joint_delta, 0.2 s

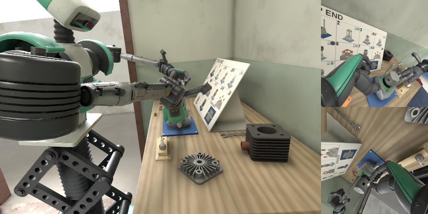R joints 96 57 -103 120 113 -33 133, 418 17 127, 0 100 -4, 9 -4 -99, 5, tips 15 36 124, 24 56 126, 6 56 124, -10 40 62, -21 39 56. L joints 21 96 -29 114 165 -35 -15, 444 228 174, -14 -87 -47, -99 16 -1, 13, tips 17 -27 106, 17 -67 108, 6 -44 74, -10 -40 66, -22 -39 59. Torso joints 249. Base. Camera 387 -666 347, -5 95 -30, 100 2 -9

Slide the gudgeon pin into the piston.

R501497499500496501506495t502506499i499495498m500500500r500501498l500501499 L500501500501501501500501t500501500i500500500m500500500r500500500l500500499 B500500500
